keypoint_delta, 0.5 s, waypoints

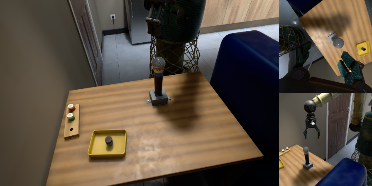R 68 232 594, 0 100 0, -63 0 -78, 90. Camera 546, -5 68 73, 100 7 0

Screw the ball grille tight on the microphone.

R500500503501500502501501502
